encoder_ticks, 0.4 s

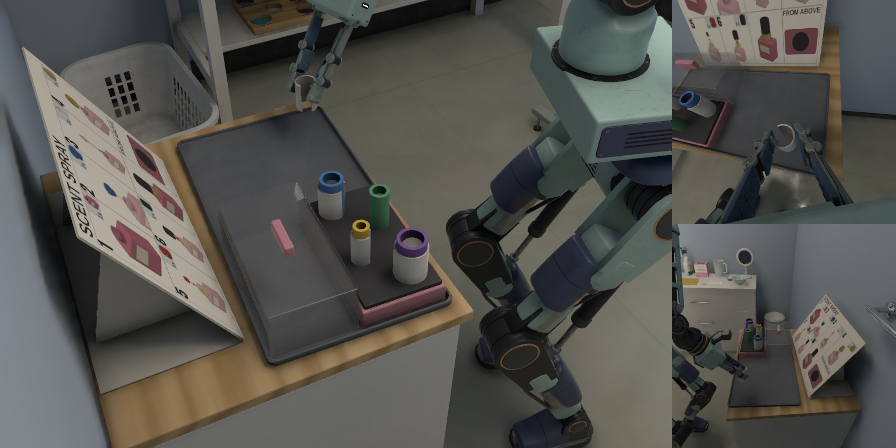R joints -12 32 -48 127 -95 -57 -136, 491 -75 111, 47 38 -80, 63 -78 0, 34. Torso joints 332. Camera 560 975 803, -7 -72 -69, -99 13 -3
1906,2416,1504,3495,969,1402,505,34,332

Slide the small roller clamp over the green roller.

1755,2258,1492,3580,909,1521,596,31,332
